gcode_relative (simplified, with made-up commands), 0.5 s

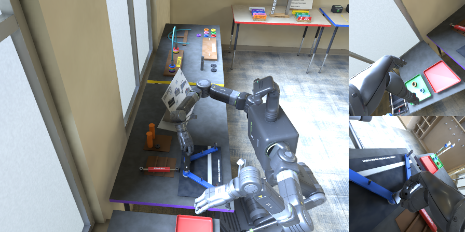R 464 -87 109, 0 0 -100, -33 94 0, 27, tips 15 25 124, 24 67 126, 6 67 125, -10 42 56, -22 42 51. L 451 460 372, 0 0 -100, -98 21 0, 96, tips 15 12 123, 21 -106 124, 4 -106 125, -13 -107 122, -28 -104 102. Base. Camera 664 1043 1313, -8 -77 -63, -99 10 0

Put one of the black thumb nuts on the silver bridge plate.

T1 G91 G1 X-0.2 Y-1.3 Z-1.1 A0.0 B0.0 C0.0 S12.1
T1 M100 (thumb) -1.1 0.4 -0.4
T1 M100 (ring) -0.4 1.2 -0.5
